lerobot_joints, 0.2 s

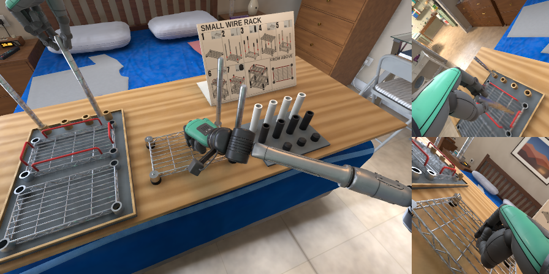R joints 65 28 -82 99 -159 35 -134, 524 99 233, 28 28 -92, 64 66 40, 0, tips 21 44 80, 17 51 125, 6 44 74, -10 40 66, -22 38 60. L joints 130 43 -115 73 77 -110 107, 570 388 513, 0 0 -100, -2 -100 0, 8, tips 14 -34 125, 24 -57 126, 6 -58 126, -10 -42 58, -22 -41 53. Torso joints 232. Base. Head 6 39. Camera 142 8 683, 68 8 -73, 10 -100 -1
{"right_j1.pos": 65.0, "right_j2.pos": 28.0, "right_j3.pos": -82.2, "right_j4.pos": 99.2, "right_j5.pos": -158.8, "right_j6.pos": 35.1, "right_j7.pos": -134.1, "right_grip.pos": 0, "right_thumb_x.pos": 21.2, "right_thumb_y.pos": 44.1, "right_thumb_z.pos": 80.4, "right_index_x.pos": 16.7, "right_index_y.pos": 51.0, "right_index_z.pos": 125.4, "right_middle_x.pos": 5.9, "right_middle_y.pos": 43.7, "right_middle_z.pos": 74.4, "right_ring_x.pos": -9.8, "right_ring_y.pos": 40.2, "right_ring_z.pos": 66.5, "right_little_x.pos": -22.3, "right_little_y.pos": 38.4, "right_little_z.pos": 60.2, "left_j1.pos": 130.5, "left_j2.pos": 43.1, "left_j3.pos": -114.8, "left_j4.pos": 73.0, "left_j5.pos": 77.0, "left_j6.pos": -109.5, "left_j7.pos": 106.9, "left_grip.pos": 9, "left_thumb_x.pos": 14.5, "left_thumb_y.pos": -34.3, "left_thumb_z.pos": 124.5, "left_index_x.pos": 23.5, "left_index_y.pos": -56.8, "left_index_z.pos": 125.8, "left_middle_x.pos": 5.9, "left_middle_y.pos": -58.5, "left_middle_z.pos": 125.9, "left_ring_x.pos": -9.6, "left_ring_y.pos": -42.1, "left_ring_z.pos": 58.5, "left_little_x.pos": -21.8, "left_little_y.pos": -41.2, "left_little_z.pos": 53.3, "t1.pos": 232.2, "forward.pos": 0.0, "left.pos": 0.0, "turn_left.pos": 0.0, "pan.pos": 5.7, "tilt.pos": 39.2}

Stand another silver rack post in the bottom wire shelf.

{"right_j1.pos": 64.5, "right_j2.pos": 27.4, "right_j3.pos": -83.1, "right_j4.pos": 97.4, "right_j5.pos": -158.5, "right_j6.pos": 34.8, "right_j7.pos": -134.5, "right_grip.pos": 0, "right_thumb_x.pos": 21.5, "right_thumb_y.pos": 44.0, "right_thumb_z.pos": 80.6, "right_index_x.pos": 16.7, "right_index_y.pos": 48.0, "right_index_z.pos": 124.4, "right_middle_x.pos": 5.9, "right_middle_y.pos": 43.5, "right_middle_z.pos": 74.9, "right_ring_x.pos": -9.8, "right_ring_y.pos": 40.2, "right_ring_z.pos": 66.4, "right_little_x.pos": -22.3, "right_little_y.pos": 38.4, "right_little_z.pos": 60.1, "left_j1.pos": 130.3, "left_j2.pos": 35.3, "left_j3.pos": -118.0, "left_j4.pos": 69.3, "left_j5.pos": 85.8, "left_j6.pos": -114.2, "left_j7.pos": 120.0, "left_grip.pos": 0, "left_thumb_x.pos": 14.9, "left_thumb_y.pos": -42.4, "left_thumb_z.pos": 122.4, "left_index_x.pos": 23.0, "left_index_y.pos": -53.8, "left_index_z.pos": 124.8, "left_middle_x.pos": 5.7, "left_middle_y.pos": -54.1, "left_middle_z.pos": 124.0, "left_ring_x.pos": -9.7, "left_ring_y.pos": -42.0, "left_ring_z.pos": 58.9, "left_little_x.pos": -21.5, "left_little_y.pos": -41.0, "left_little_z.pos": 53.7, "t1.pos": 232.4, "forward.pos": 0.0, "left.pos": -0.2, "turn_left.pos": 0.0, "pan.pos": 5.6, "tilt.pos": 39.2}
